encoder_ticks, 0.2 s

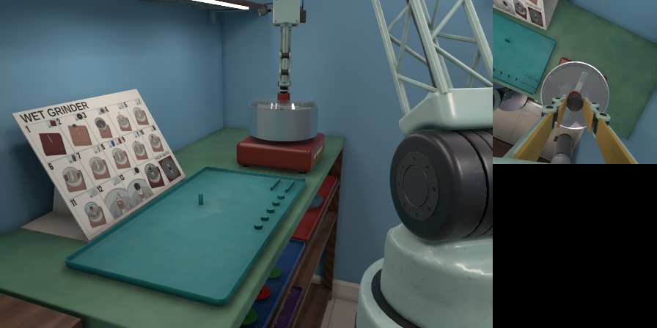R joints 58 32 80 0 68 106, 478 -705 284, 0 0 -100, 29 -96 0, 40. Torso joints 22. Base. Camera 118 536 408, 35 -88 -31, -93 -37 0
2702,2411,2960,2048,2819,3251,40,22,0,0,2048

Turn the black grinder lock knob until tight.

2702,2412,2959,2047,2820,3267,31,22,0,0,2048
